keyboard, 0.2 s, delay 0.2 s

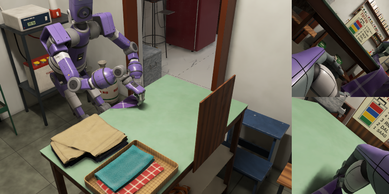R -47 930 1395, 12 99 -7, 85 -14 -52, 0, tips 14 44 122, 21 50 125, 4 44 123, -13 47 121. L -79 1062 1645, -42 8 -90, -90 9 43, 40, tips 15 -19 124, 21 -75 125, 4 -74 125, -12 -75 122. Base. Camera 1766, -1 54 84, 100 2 0

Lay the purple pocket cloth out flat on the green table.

L> d3 f5 s18 k1 q1 j2
